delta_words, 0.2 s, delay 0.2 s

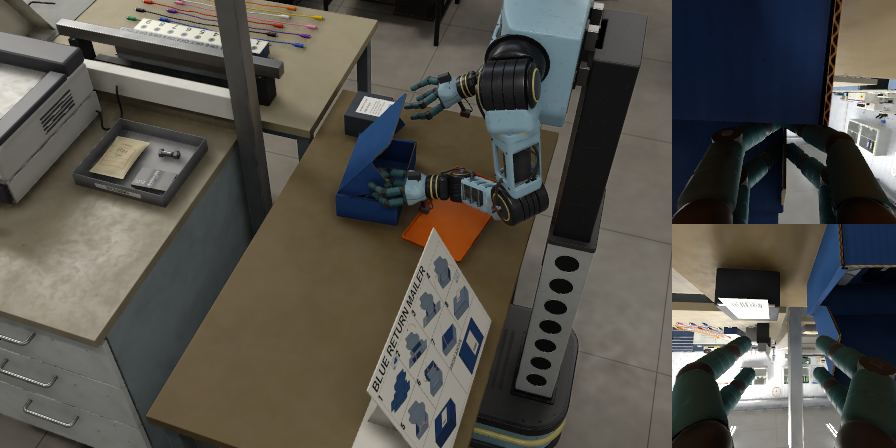R 162 1324 1702, -85 48 23, -26 0 -97, 62, tips 18 -40 131, 19 39 131, -19 39 131, -19 -39 131. L 46 1383 1435, -95 21 23, -23 4 -97, 0, tips 19 4 128, 19 -6 130, -19 -6 130, -19 7 131. Base. Camera 1491, -3 72 69, 100 4 0

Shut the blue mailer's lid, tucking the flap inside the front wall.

R left 53 up 68 away 26 tipaway 1 ccw 7 tipright 29 open 1t500500500i500500500m500500500r500499500 L right 0 tipaway 0t499489495i500520489m500519489r500479488 B500500500
